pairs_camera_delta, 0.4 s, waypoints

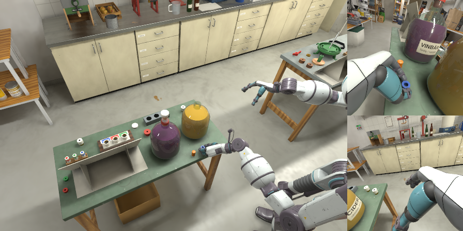R 515 -133 1450, -64 61 46, -22 -72 65, 119, tips 21 -14 152, 30 130 154, 6 130 155. L 197 213 1395, -40 4 92, 83 -40 38, 11, tips 23 -36 152, 23 -80 153, 9 -54 87. Base. Camera 1185, 1 -68 -74

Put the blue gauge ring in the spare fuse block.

R: position x=+0 y=+0 z=+0 thumb thumb_x=+0 thumb_y=+0 thumb_z=+0 index index_x=+0 index_y=+0 index_z=+0 middle middle_x=+0 middle_y=+0 middle_z=+0 | L: position x=+0 y=-6 z=-7 rotation rx=-0.1 ry=-0.1 rz=+0.0 grip=+1 thumb thumb_x=-2 thumb_y=+0 thumb_z=+1 index index_x=-1 index_y=-1 index_z=+1 middle middle_x=+0 middle_y=-1 middle_z=-6 | base forward=+0 left=+0 turn_left=+0.0
